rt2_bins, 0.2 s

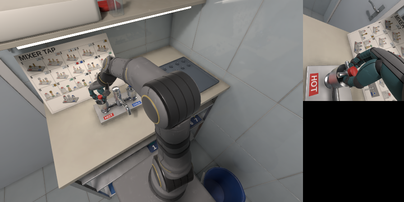R 486 75 112, 0 0 -100, 75 67 0, 22, tips 13 21 104, 20 55 105, 6 58 105. Base. Head -34 50. Camera 3 115 593, 53 -36 -76, -56 -83 0

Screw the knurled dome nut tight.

0 128 128 128 128 128 128 177 128 123 129 128 132 128 128 131 128 128 128 128 128 128
